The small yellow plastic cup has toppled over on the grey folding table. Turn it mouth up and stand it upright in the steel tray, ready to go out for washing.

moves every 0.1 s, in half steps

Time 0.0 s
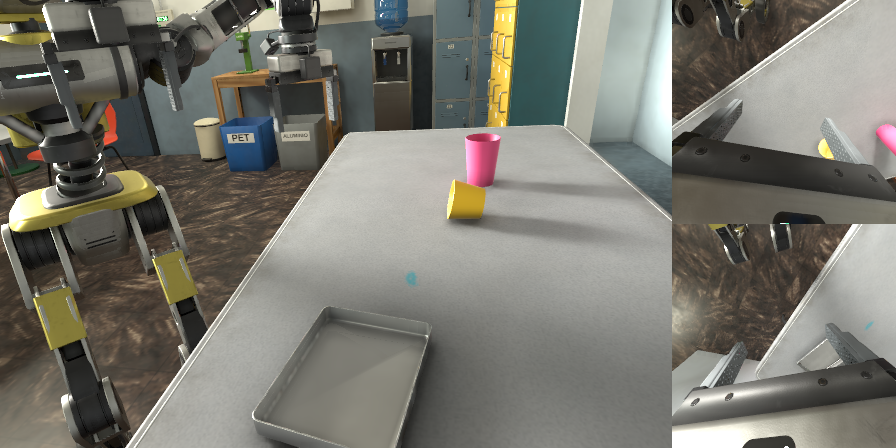C525 R434526390500600500582500557110e367485366 L483548461500600500582500557110e464481530

L500500500500500500497
L518504499497494497500
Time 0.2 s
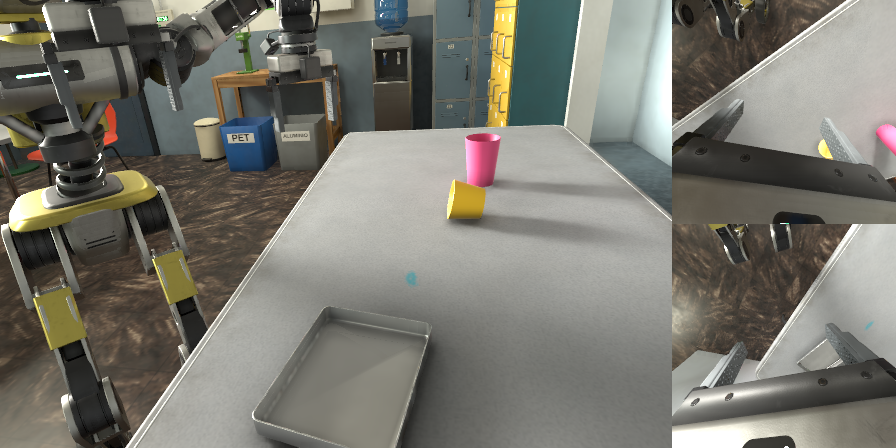C525 R434526390500600500582500557110e367485366 L483548461500600500582500557107e464481530

L548510495493486491497
L574518492492478486500
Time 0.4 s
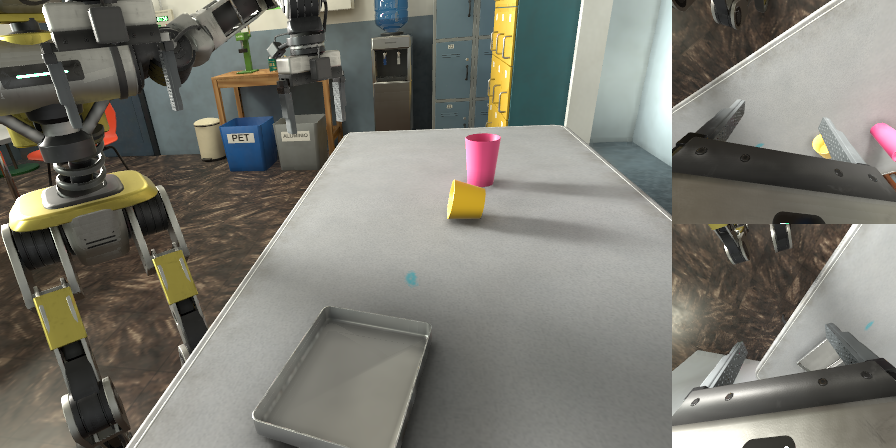C525 R433526390500600500582500557110e367485366 L488549460503600498579499561104e464482529

L590522489489474482497
L597524489488472480500
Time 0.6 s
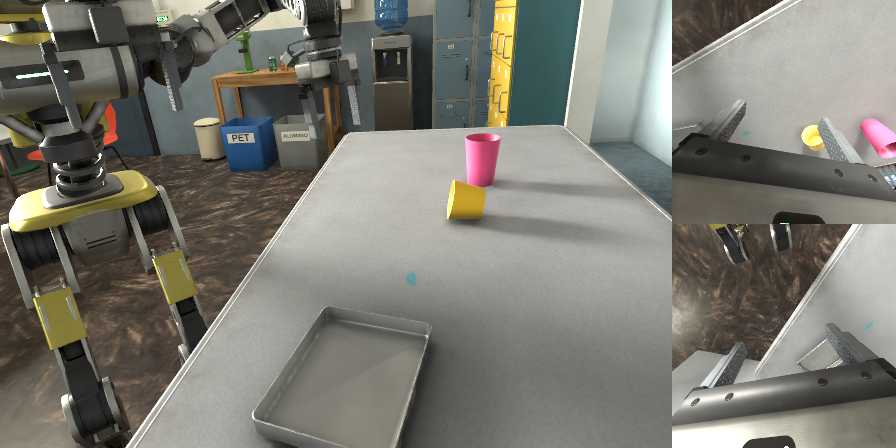C525 R433526390500600500582500557110e367485366 L500552459512599494571496570101e466484528

L597526491488470480497
L597530491488470479500
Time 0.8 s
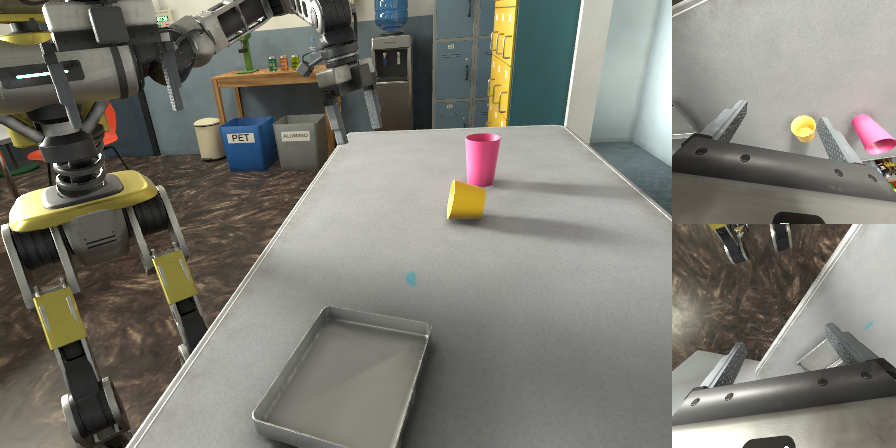C525 R434526390500600500582500557110e367485366 L511555458520598491562495578098e469486527

L597532491488472479500
L595534492488472479500
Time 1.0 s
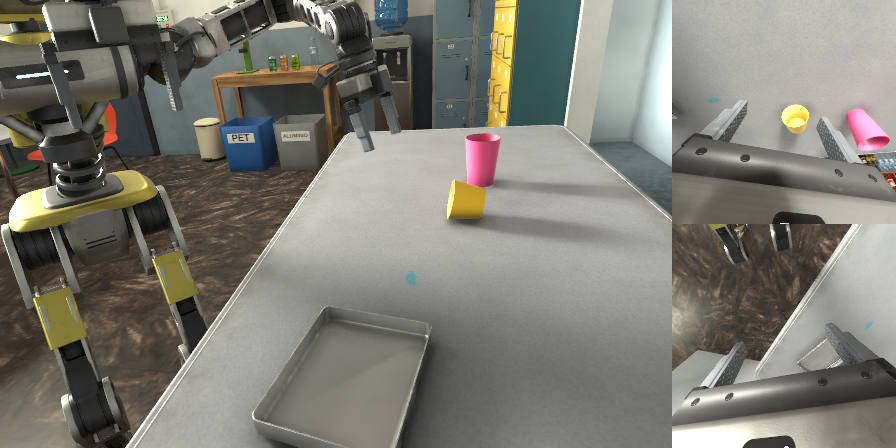C525 R433526390500600500582500557110e367485366 L521559457528595489553494585098e472490526

L595536492486470479500
L593542490486470481500
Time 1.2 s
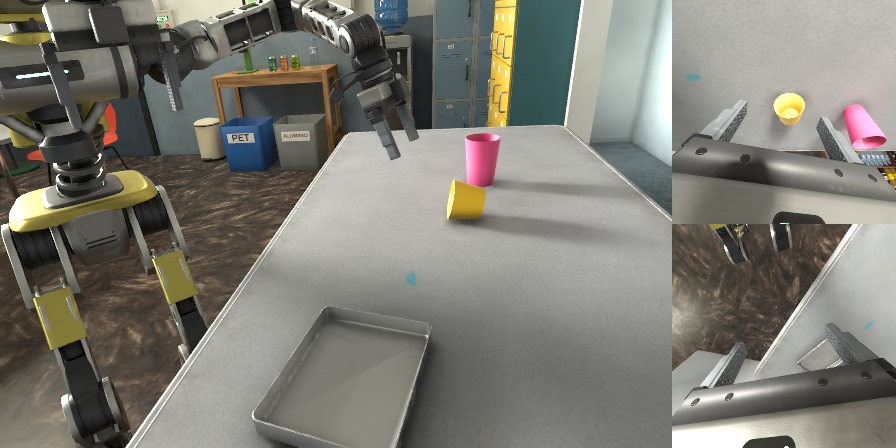C525 R433526390500600500582500557110e367485366 L532563456536592488542495590098e475495524

L589546492488472480497
L581550492488472480497
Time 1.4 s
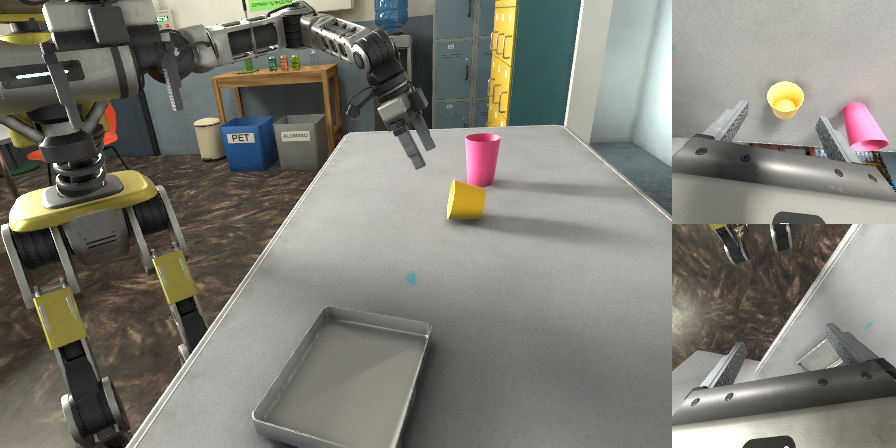C525 R434526390500600500582500557110e367485366 L541568456544589489532496595095e478505522

L569550493488474480500
L552546494491478484500
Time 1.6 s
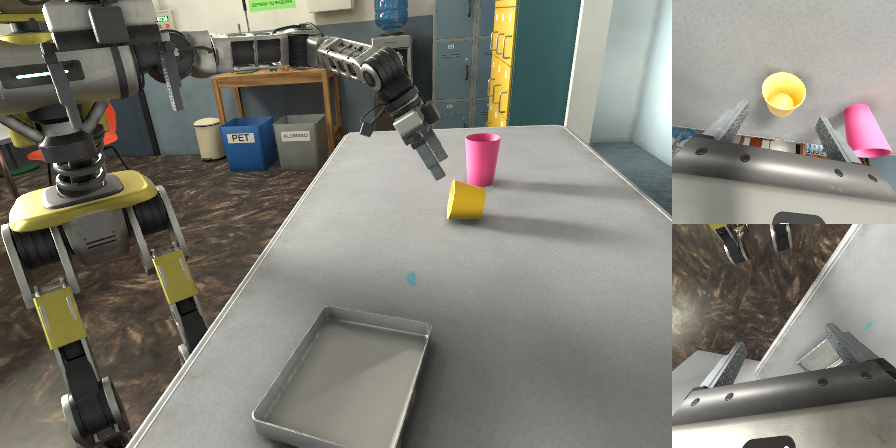C525 R434526390500600500582500557110e367485366 L547573455549587489525498597095e479516520

L536536494493484490500
L520524497496490493500
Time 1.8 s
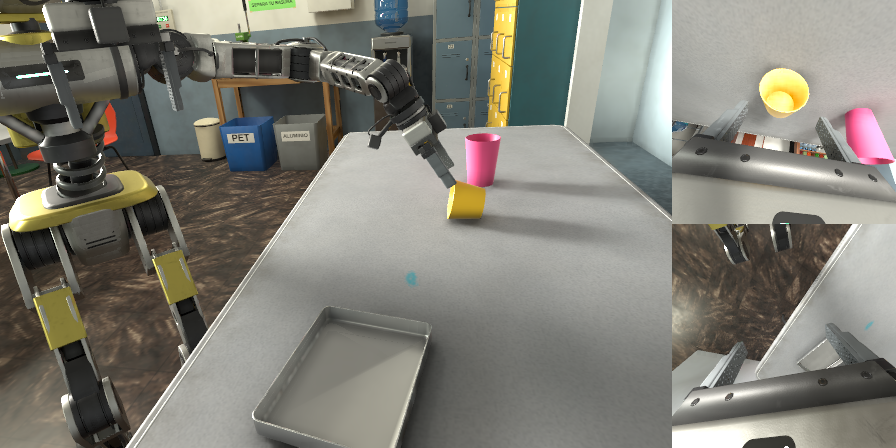C525 R434526390500600500582500557110e367485366 L551578455553584490518500598095e480524518

L510512499
L504504499499498498500
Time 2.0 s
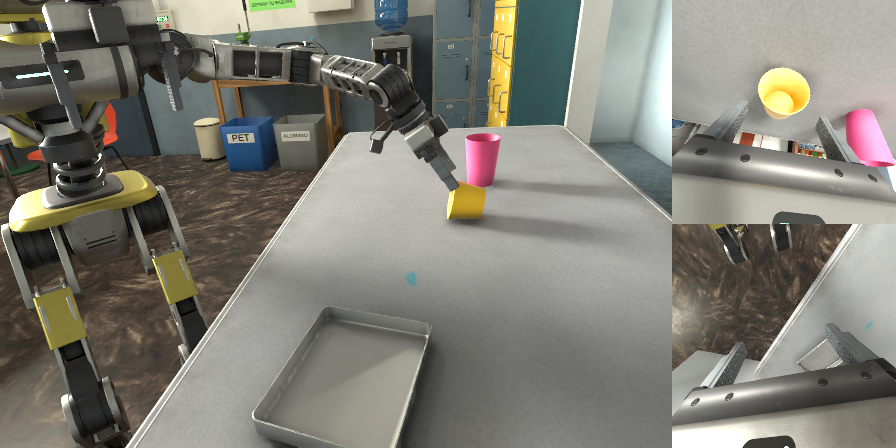C525 R433526390500600500582500557110e367485366 L552578455555583491517500599095e480526518

hold
hold
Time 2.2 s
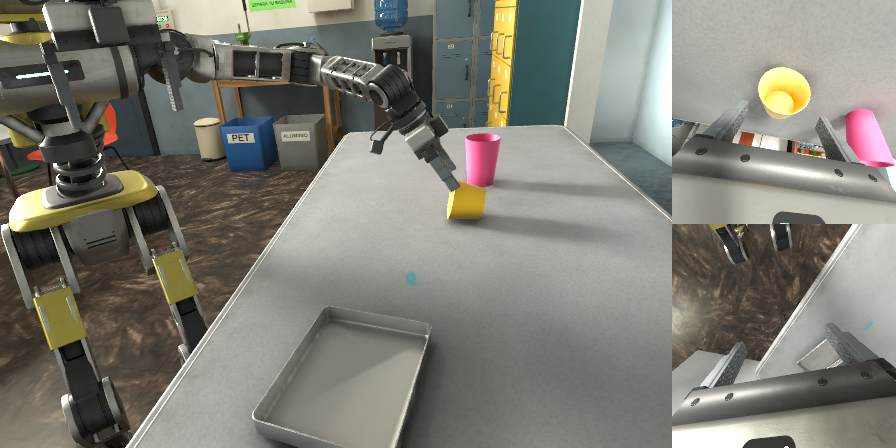C525 R434526390500600500582500557110e367485366 L552579454555583491516500599095e480526517

L511524495499502498497
L523546492499504498500
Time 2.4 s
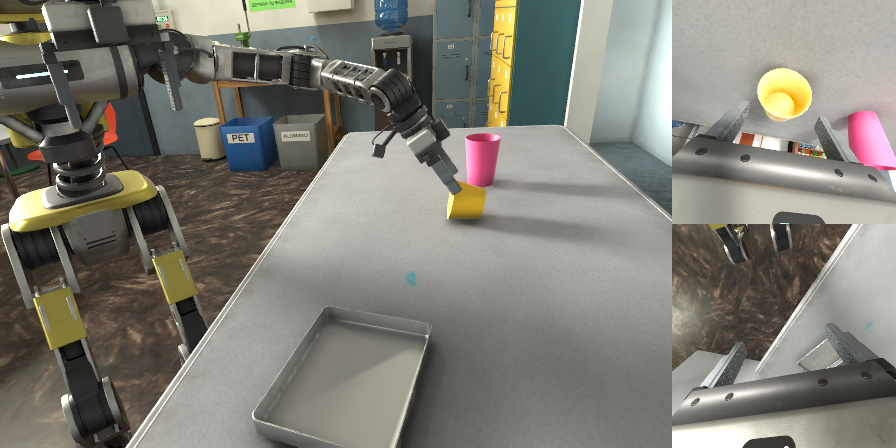C525 R433526390500600500582500557110e367485366 L553580454555583491517500599092e480528517

L524554489500504500497
L523546492
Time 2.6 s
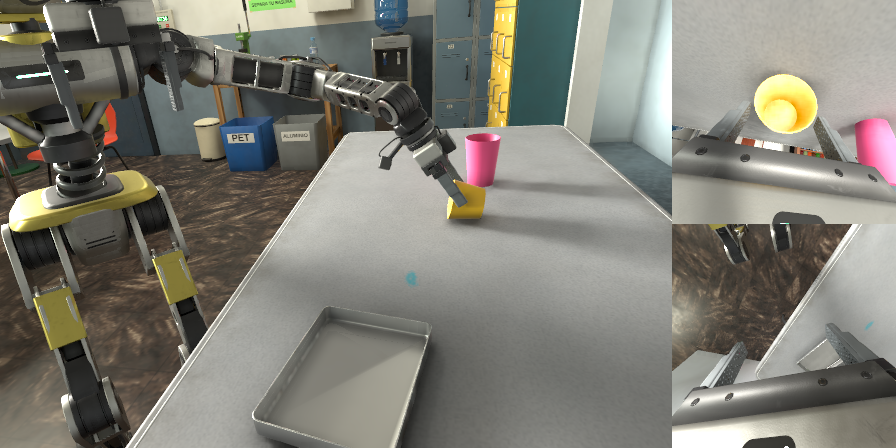C525 R434526390500600500582500557110e367485366 L556588453555583490519500598089e480533514

L519536493499500498497
L515528496
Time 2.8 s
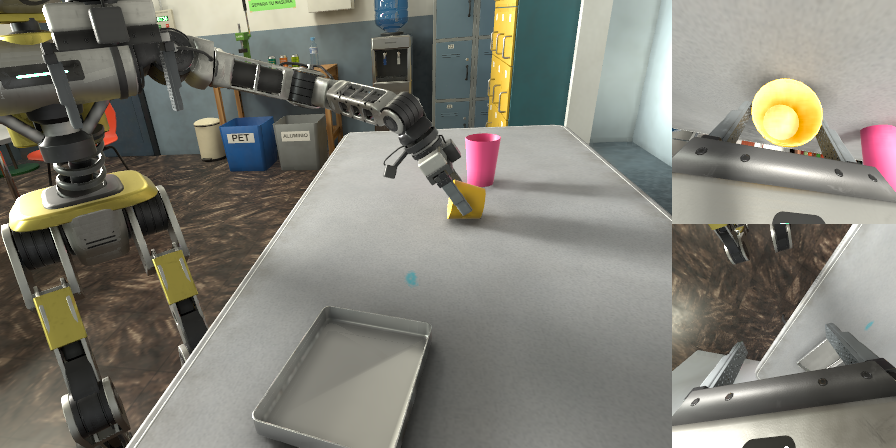C525 R434526390500600500582500557110e367485366 L559591452555583490518500598086e480537511

L510520499500500500497
L506510498
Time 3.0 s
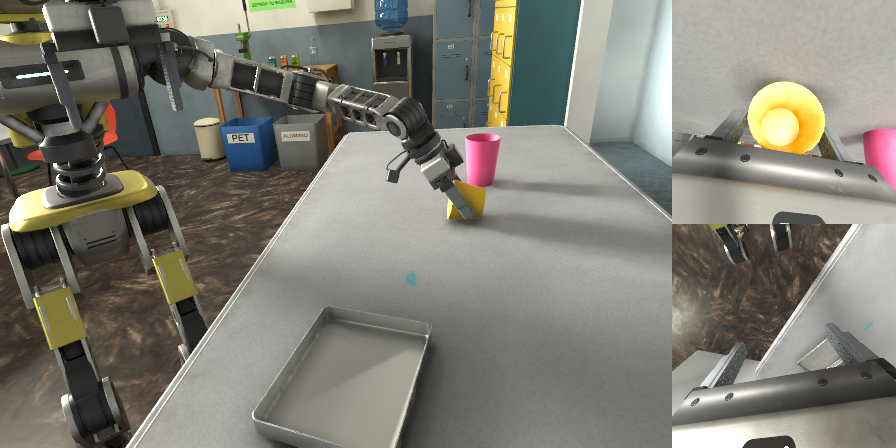C525 R434526390500600500582500557110e367485366 L560593452555583490518500598083e480539510

L502504499500500500497
hold
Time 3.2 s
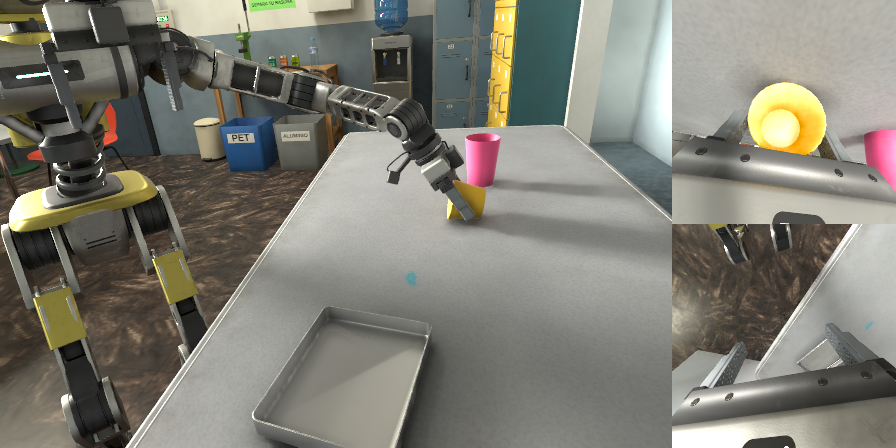C525 R434526390500600500582500557110e367485366 L560594452555583490519500598080e480539509

L500498500500500500497
hold
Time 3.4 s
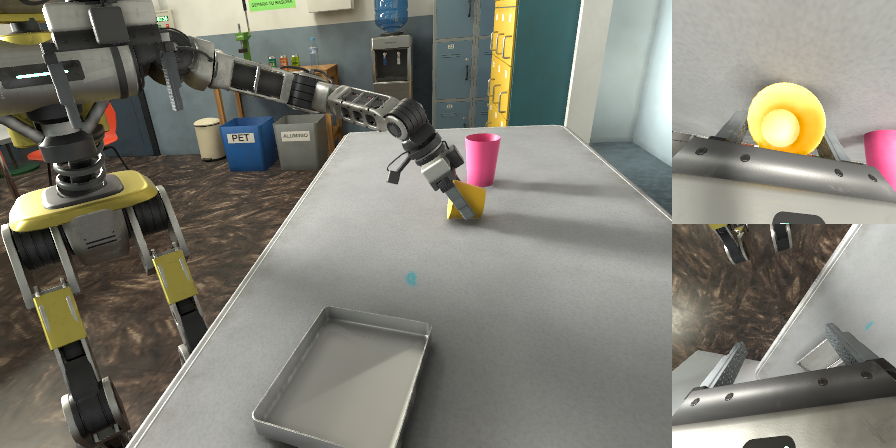C525 R434526390500600500582500557110e367485366 L560593452555583490519500598077e480539509

L500500500500500500497
hold
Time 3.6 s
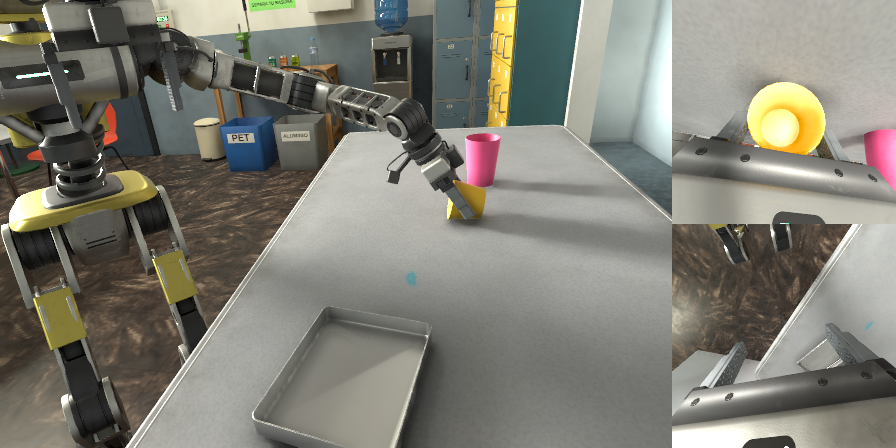C525 R433526390500600500582500557110e367485366 L560593452555583490519500598075e480539509

L497490497499498502500
L492470488495494505500
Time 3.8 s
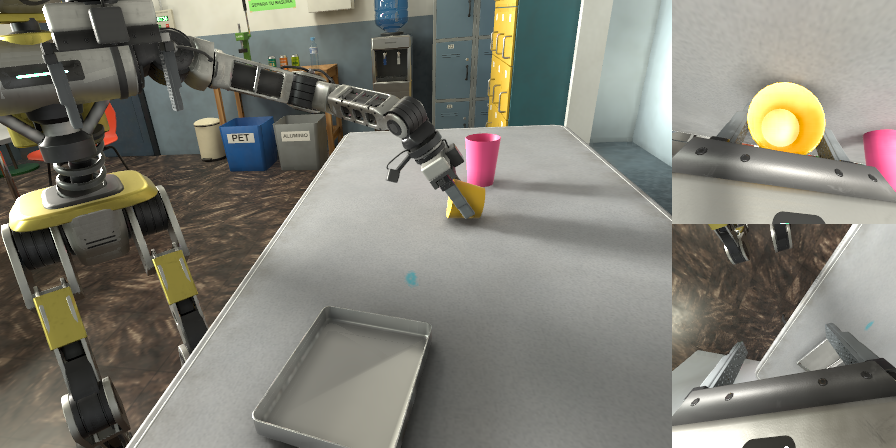C525 R434526390500600500582500557110e367485366 L559592451554583490517501598075e480539509

L484456471490488509500
L473456456485480515500
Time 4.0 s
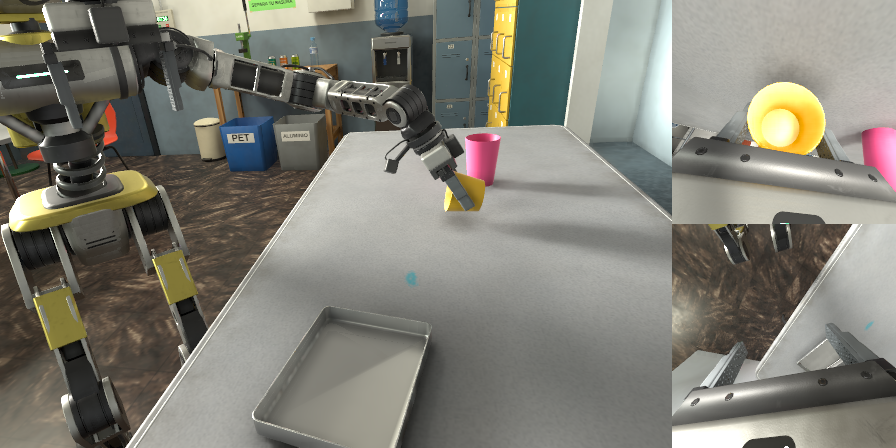C525 R433526390500600500582500557110e367485366 L557587448551585489512506599075e480538508

L467462443483476519500
L464468437481474522500
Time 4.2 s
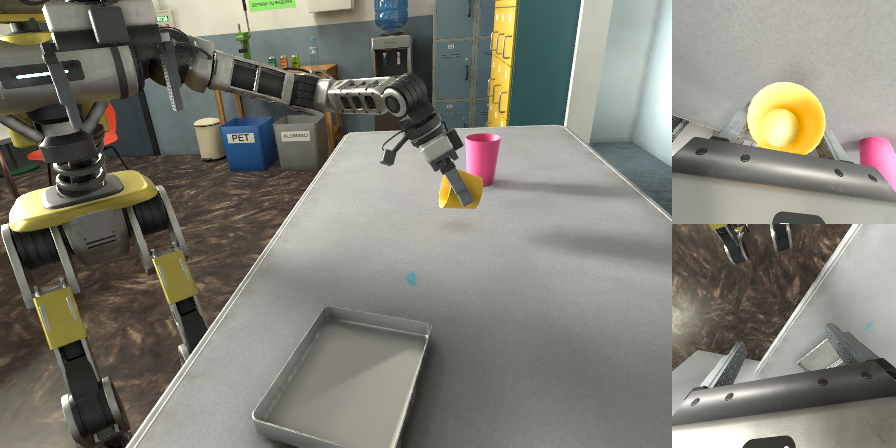C525 R434526390500600500582500557110e367485366 L553583441546588487501514599075e481540504

L463476436481474522500
L463482434483474519500
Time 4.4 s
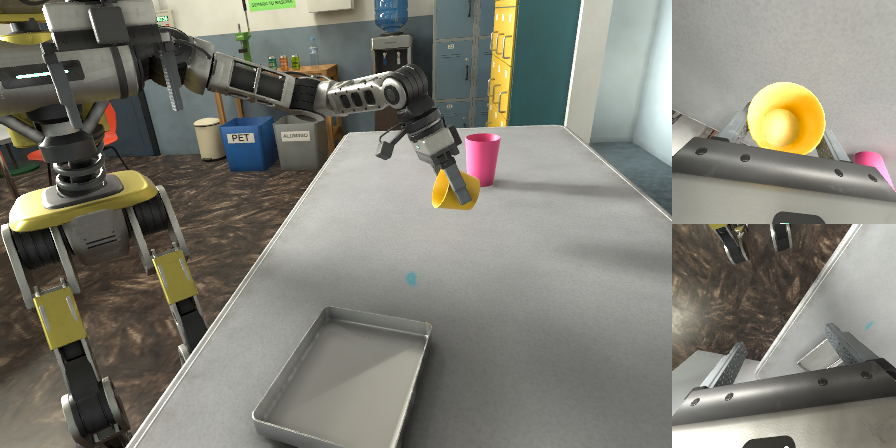C525 R434526390500600500582500557110e367485366 L550581436541590486493519598075e482542499

L461484434483474519500
L460486432481474520500
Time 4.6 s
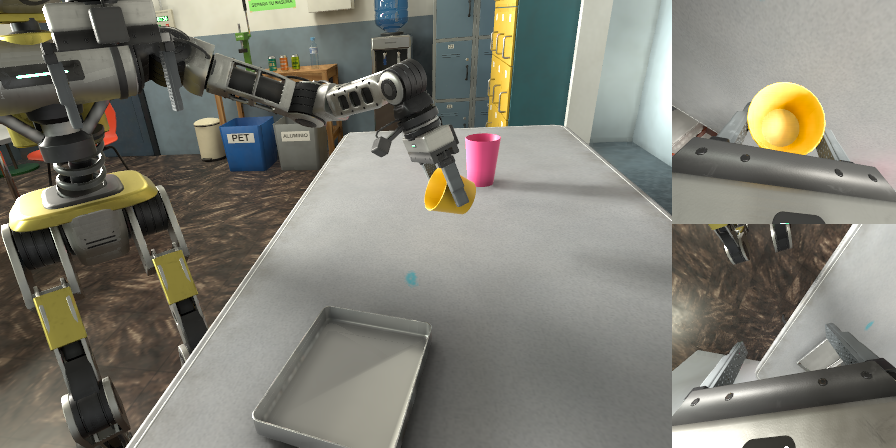C525 R434526390500600500582500557110e367485366 L545578426534592483478525594075e482544493

L460488432481476520500
L460490432481476522500
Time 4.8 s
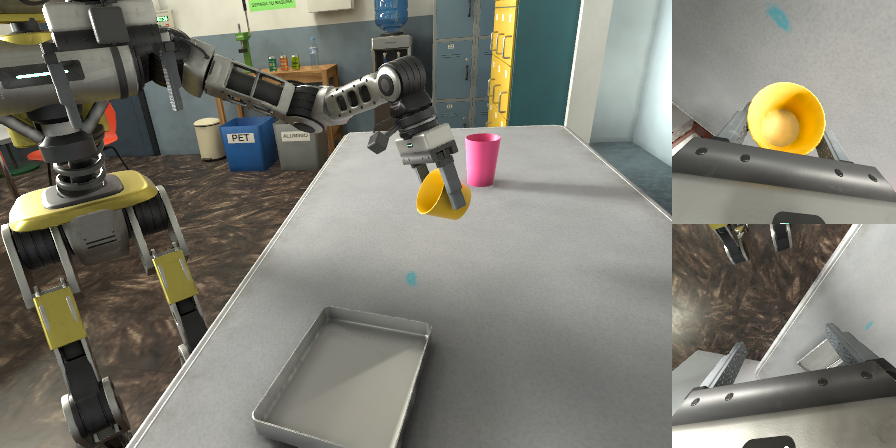C525 R434526390500600500582500557110e367485366 L540577419529593479467530590075e482545487

L462490432481474522500
L462492432483474519500
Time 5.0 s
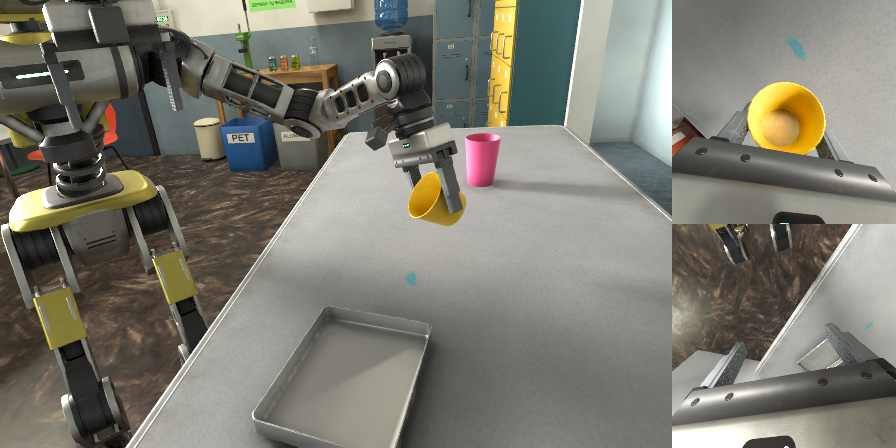C525 R434526390500600500582500557110e367485366 L536576411523594475456533583075e482546481

L460494432483476519500
L460494432481476520500
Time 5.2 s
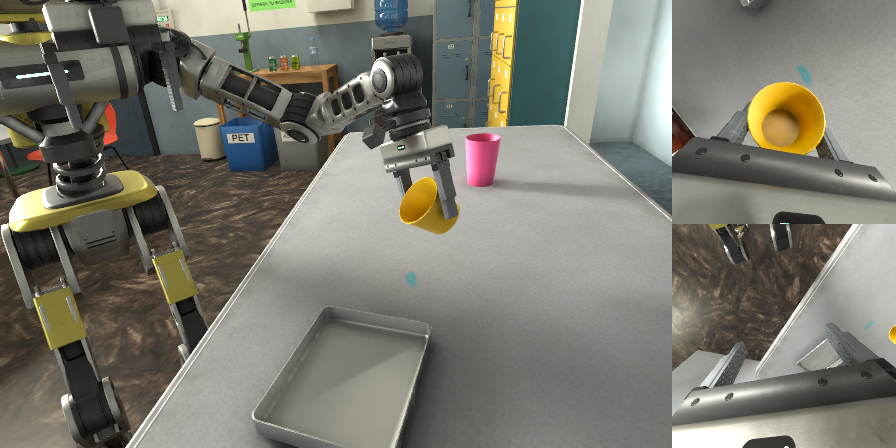C525 R434526390500600500582500557110e367485366 L531576404519594471446535577075e481548476

L462496432481474520500
L462496432481474520500
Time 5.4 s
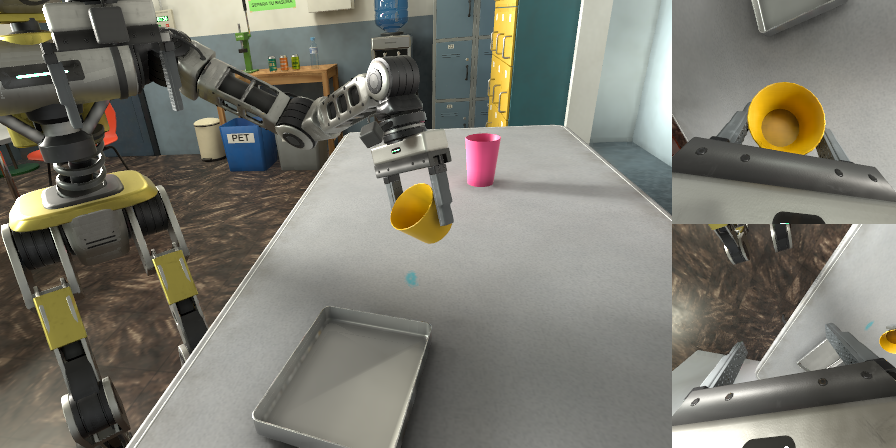C525 R434526390500600500582500557110e367485366 L527575396515593466436535568075e479549471

L462496432481474520500
L462498432481474520500e486508465
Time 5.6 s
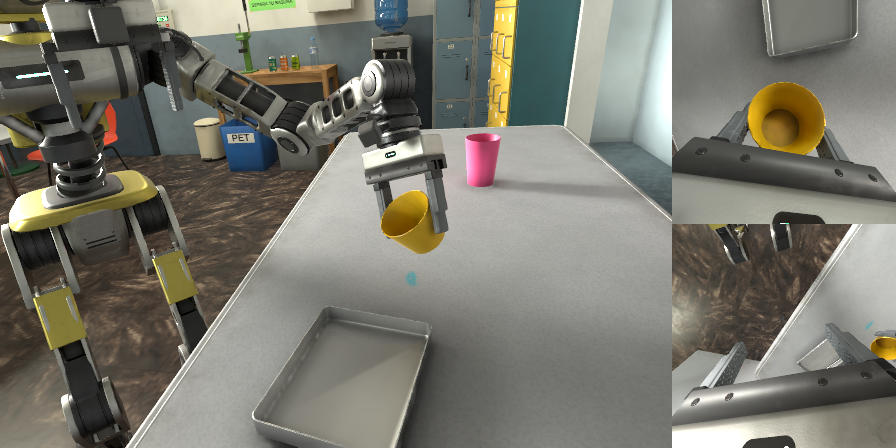C525 R434526390500600500582500557110e367485366 L524575390512592462429535561075e478550466

L462498432481474520500
L462500432483476519500
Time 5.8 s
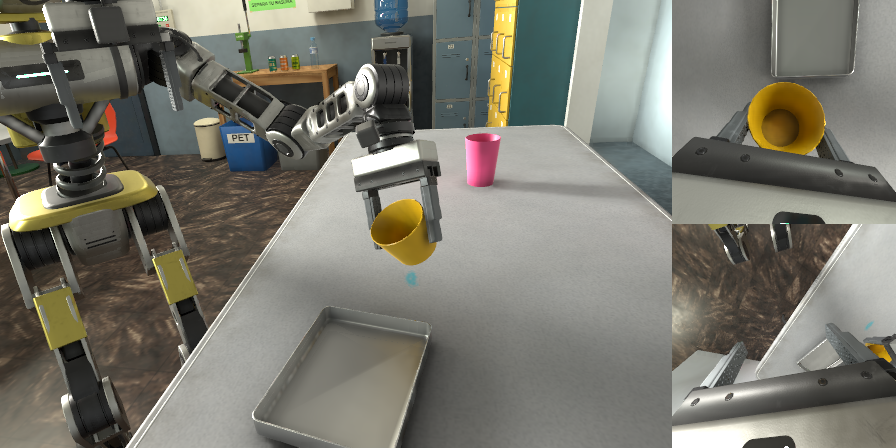C525 R434526390500600500582500557110e367485366 L520575383509589456420533551075e476551462

L462502432483476521500
L462502432481474522500
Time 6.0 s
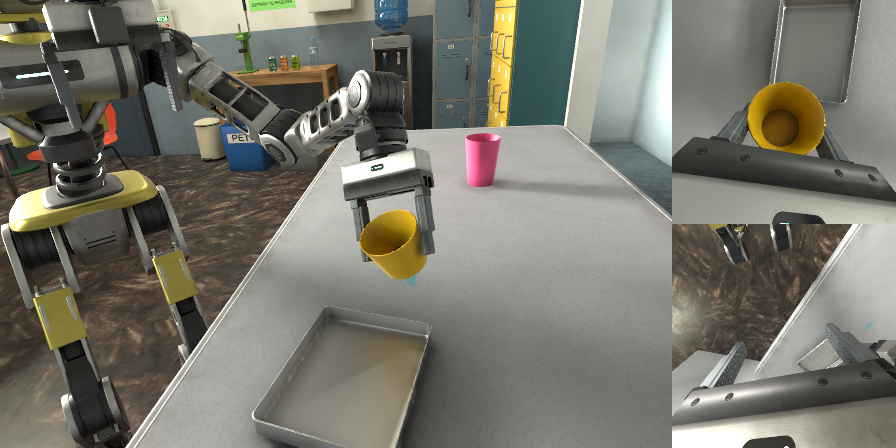C525 R434526390500600500582500557110e367485366 L515575373505586450412528538075e473552458

L463504434481474520500
L463506434481474520500
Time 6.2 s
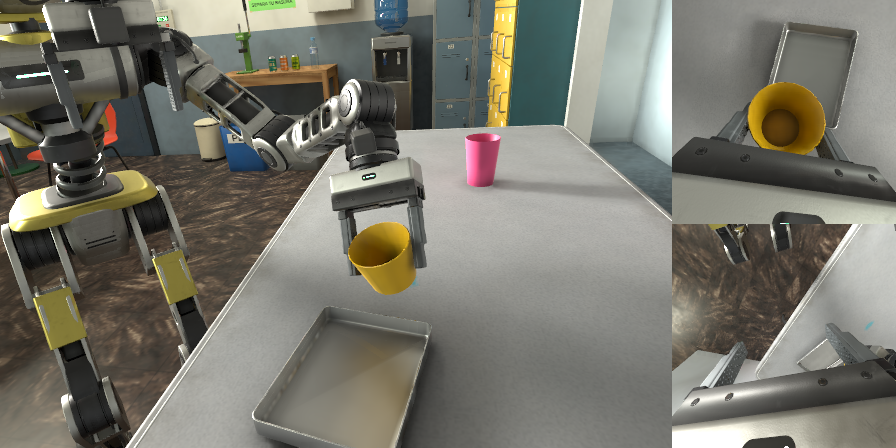C525 R434526390500600500582500557110e367485366 L511575368504584445408524530075e470554454

L463508434481474520500
L463510434483474519500
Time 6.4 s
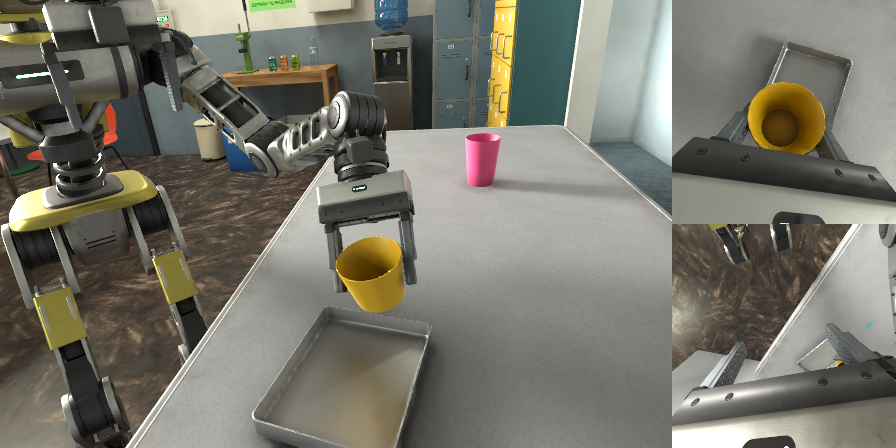C525 R434526390500600500582500557110e367485366 L506577358504579439403517516075e467555450

L465514435483474519500
L465518435481474520500
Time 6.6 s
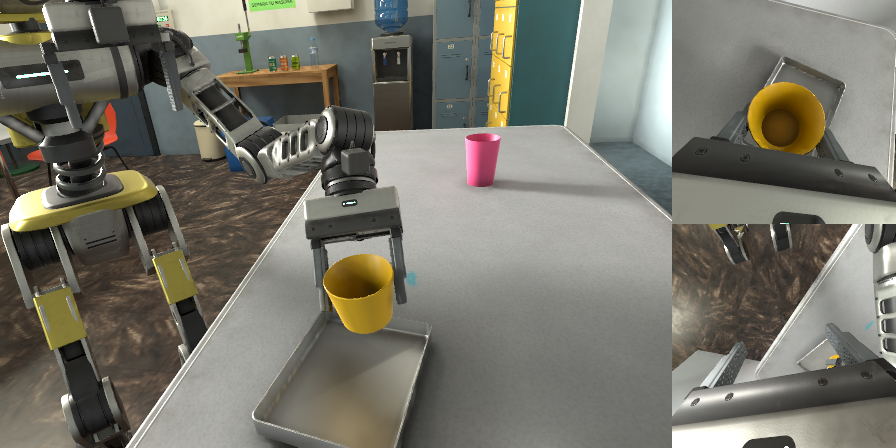C525 R433526390500600500582500557110e367485366 L502578351504575434401510505075e463557446

L470524446482478518500
L478528460485482515500
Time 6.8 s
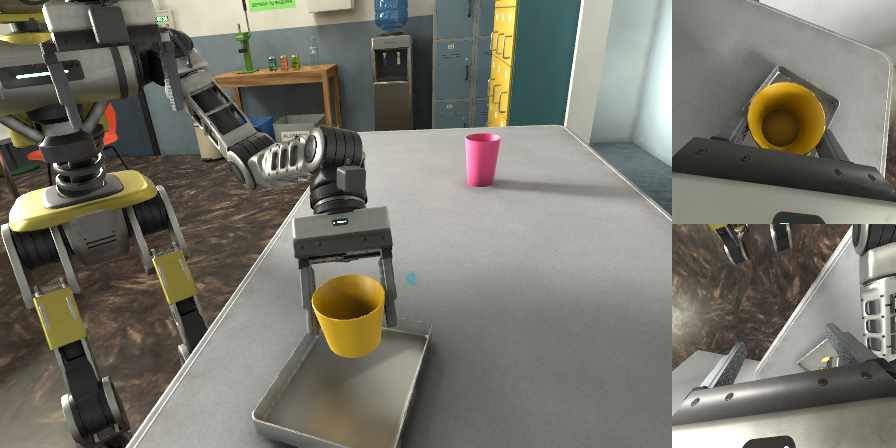C525 R433526390500600500582500557110e367485366 L499581346505571430400504497075e459559444

L488524479491488511500
hold
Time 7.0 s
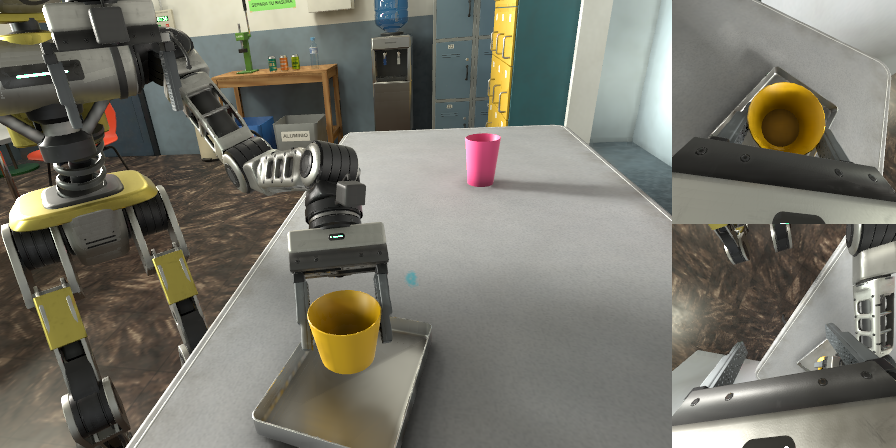C525 R434526390500600500582500557110e367485366 L498584344505569428400500493075e457560443

L500500500
L500498500
hold
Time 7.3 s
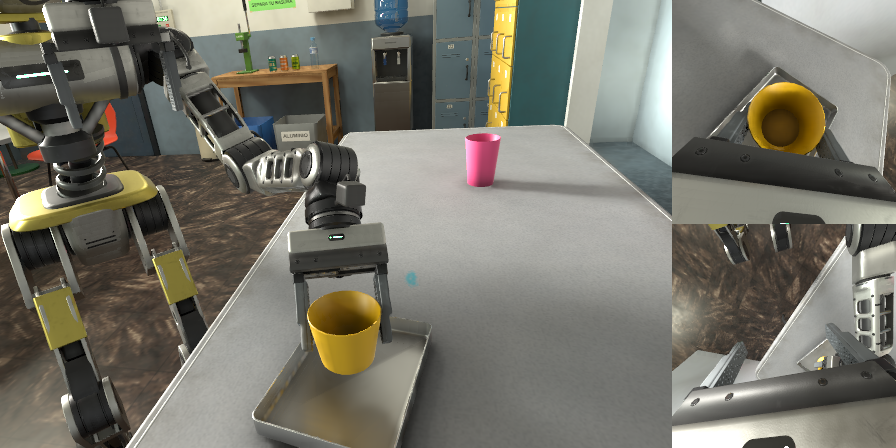C525 R433526390500600500582500557110e367485366 L498583344505569428400500493075e457560443

L502510499
L501528498499498498500
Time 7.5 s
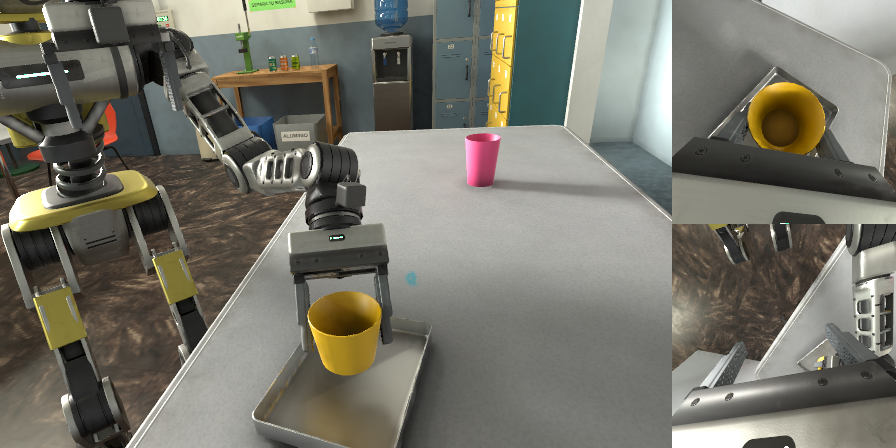C525 R433526390500600500582500557110e367485366 L498584344505569428400500493075e457560443

L499536498e499506504
L500534500502500499500
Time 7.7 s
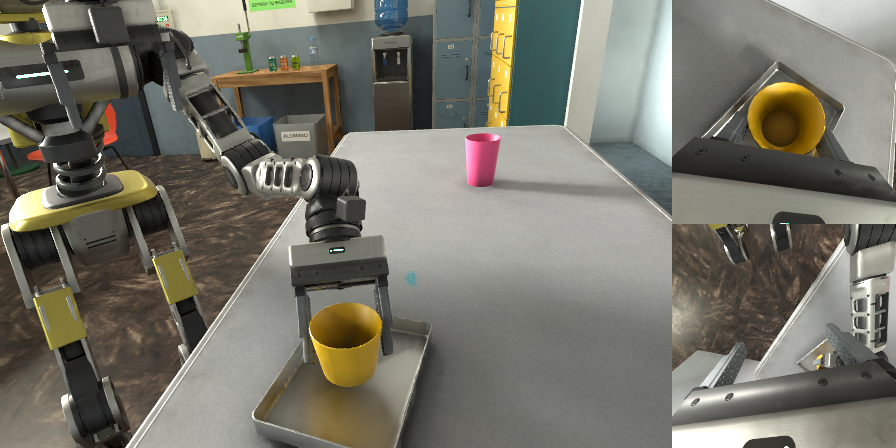C525 R434526390500600500582500557110e367485366 L498588343506569428400501492075e456561443

L501526502
L500518500
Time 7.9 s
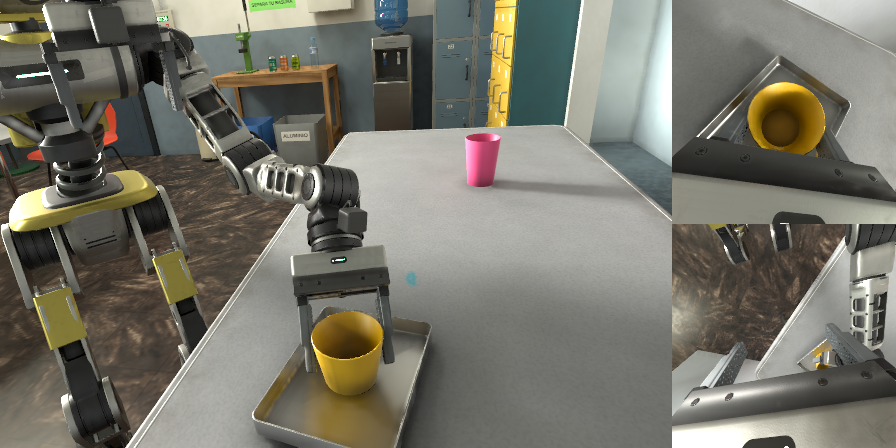C525 R434526390500600500582500557110e367485366 L499591344506570428400501492075e456561443

L500510500
hold
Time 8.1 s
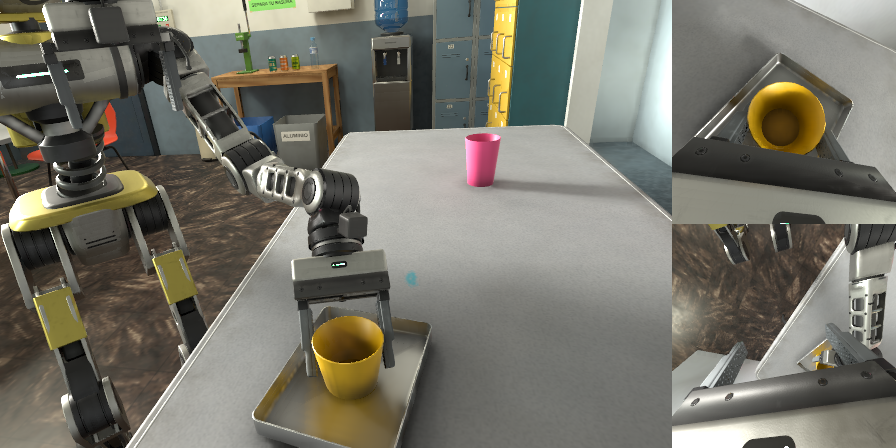C525 R433526390500600500582500557110e367485366 L499592343506569428400501492075e456561443

hold
L500504500500500500523
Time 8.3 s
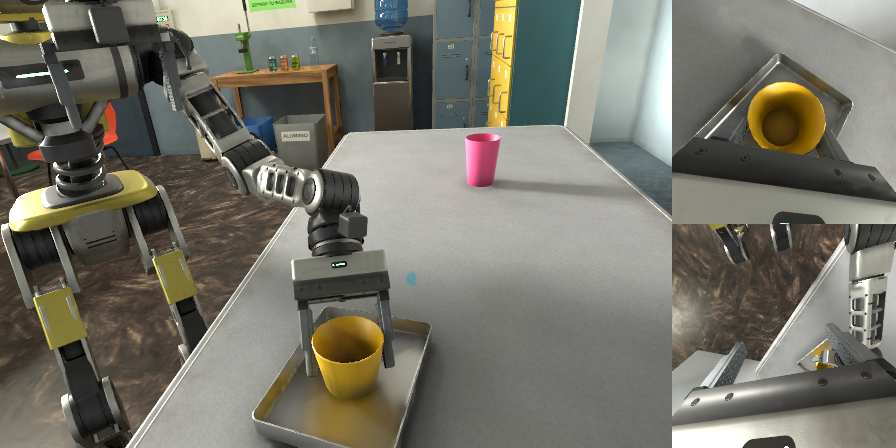C525 R433526390500600500582500557110e367485366 L499592343506569428400501492075e456561443

hold
hold
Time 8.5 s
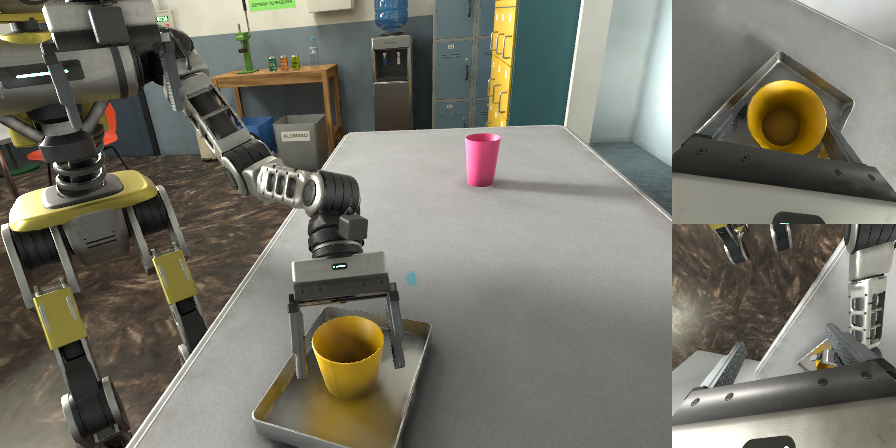C525 R434526390500600500582500557110e367485366 L499593344506569428400501492098e456561443

hold
L499488504
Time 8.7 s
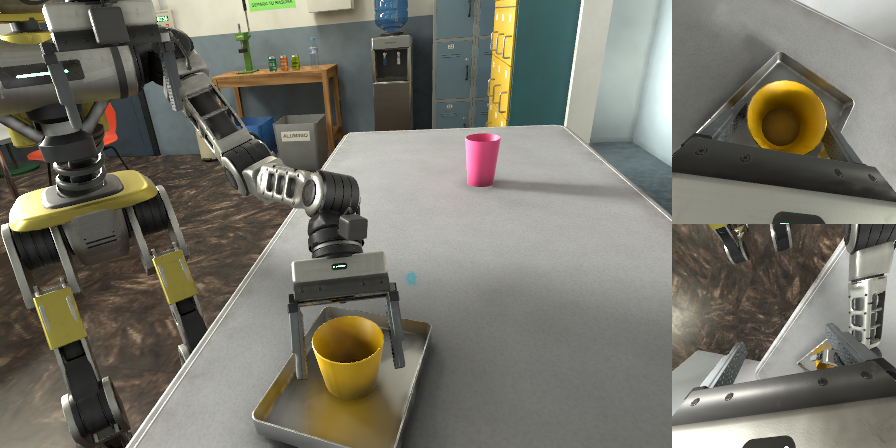C525 R433526390500600500582500557110e367485366 L499593344506569428400501492098e456561443

L498470515
L497452528
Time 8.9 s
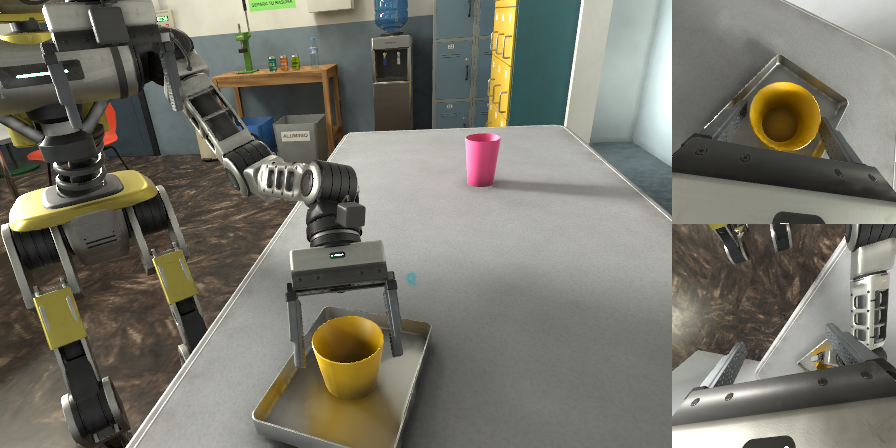C525 R434526390500600500582500557110e367485366 L498590345506569428400501492098e456562445

L498434538
L498424544
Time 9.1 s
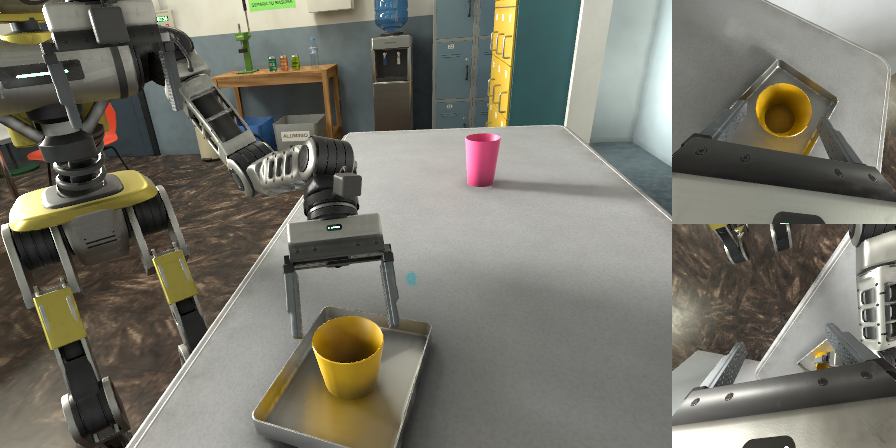C525 R434526390500600500582500557110e367485366 L498581350506569428400501492098e457563448

L496420545
L495430541
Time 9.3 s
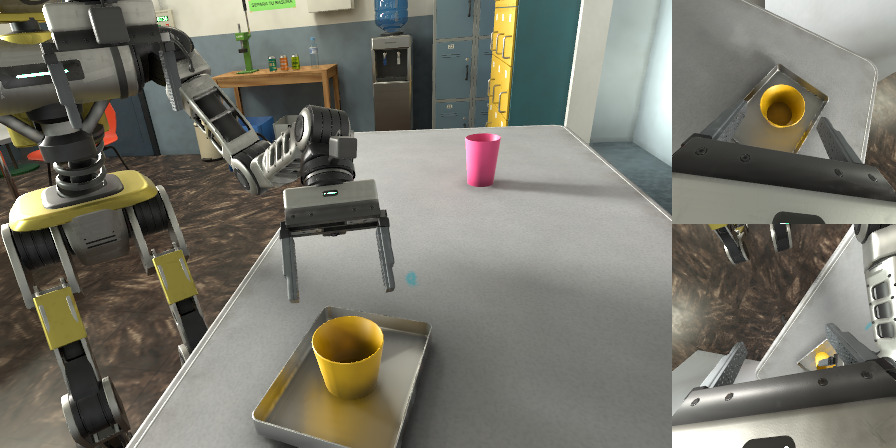C525 R433526390500600500582500557110e367485366 L497572355507569428400501492098e459564450

L497444534e519494515
L500464521
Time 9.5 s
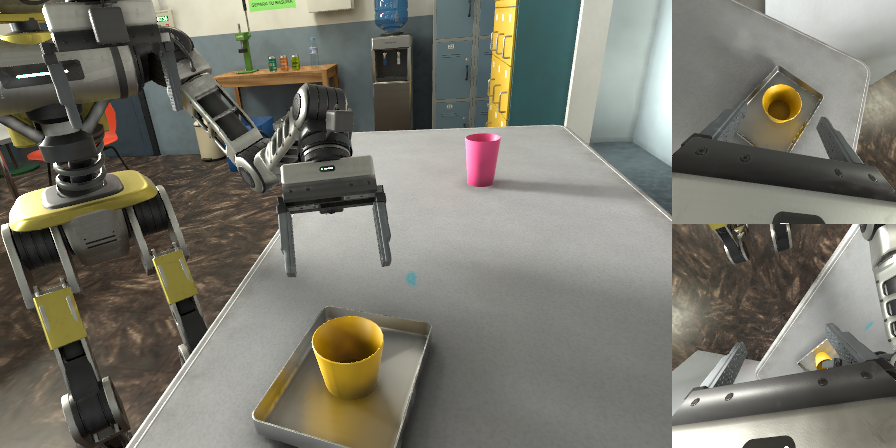C525 R433526390500600500582500557110e367485366 L497567359507569428400501492098e460564452

L500484508
hold
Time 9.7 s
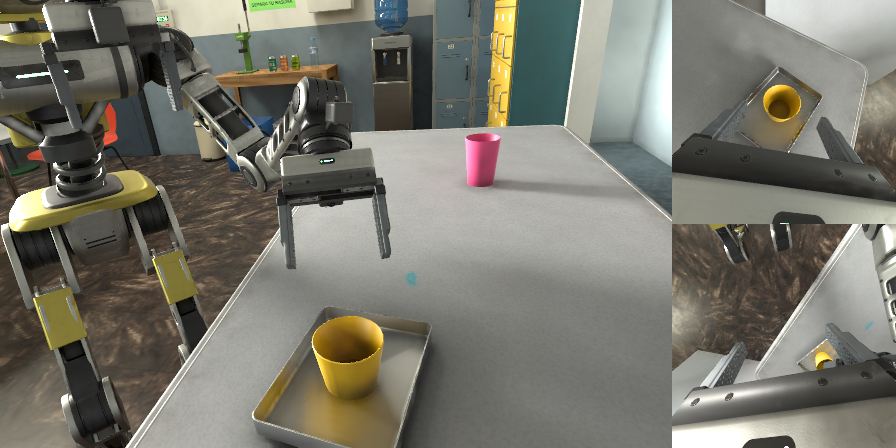C525 R433526390500600500582500557110e367485366 L497566359506569428400501492098e461563452

hold
hold
